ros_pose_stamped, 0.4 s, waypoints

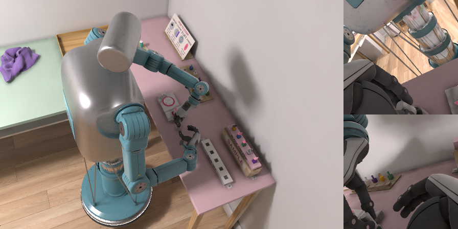R 376 -93 853, -13 92 -38, 99 14 0, 40, tips 15 19 124, 24 74 126, 6 75 125. L 370 -35 863, -7 -3 -100, 92 39 -7, 7, tips 15 -35 125, 24 -56 126, 6 -57 126. Base. Camera -157 -846 2213, 30 51 -80, 91 -40 9
right_pose: {position: {x: 0.3764, y: -0.0933, z: 0.8534}, orientation: {x: -0.544, y: -0.627, z: -0.365, w: 0.422}}
right_gripper: {position: 0.0399}
right_thumb: {thumb_x: 0.0151, thumb_y: 0.0195, thumb_z: 0.1242}
right_index: {index_x: 0.0236, index_y: 0.0741, index_z: 0.1256}
right_middle: {middle_x: 0.0060, middle_y: 0.0747, middle_z: 0.1253}
left_pose: {position: {x: 0.3699, y: -0.0347, z: 0.8628}, orientation: {x: -0.551, y: -0.834, z: 0.030, w: 0.019}}
left_gripper: {position: 0.0070}
left_thumb: {thumb_x: 0.0154, thumb_y: -0.0347, thumb_z: 0.1249}
left_index: {index_x: 0.0240, index_y: -0.0563, index_z: 0.1256}
left_middle: {middle_x: 0.0064, middle_y: -0.0571, middle_z: 0.1256}
base: {forward: 0.0000, left: 0.0000, turn_left: 0.000}

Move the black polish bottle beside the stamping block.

right_pose: {position: {x: 0.3741, y: -0.0735, z: 0.8365}, orientation: {x: -0.544, y: -0.627, z: -0.365, w: 0.422}}
right_gripper: {position: 0.0402}
right_thumb: {thumb_x: 0.0153, thumb_y: 0.0196, thumb_z: 0.1249}
right_index: {index_x: 0.0236, index_y: 0.0743, index_z: 0.1257}
right_middle: {middle_x: 0.0060, middle_y: 0.0746, middle_z: 0.1254}
left_pose: {position: {x: 0.3699, y: -0.0348, z: 0.8598}, orientation: {x: -0.551, y: -0.834, z: 0.030, w: 0.019}}
left_gripper: {position: 0.0000}
left_thumb: {thumb_x: 0.0164, thumb_y: -0.0507, thumb_z: 0.1199}
left_index: {index_x: 0.0227, index_y: -0.0509, index_z: 0.1236}
left_middle: {middle_x: 0.0054, middle_y: -0.0491, middle_z: 0.1226}
base: {forward: -0.0002, left: 0.0000, turn_left: 0.000}
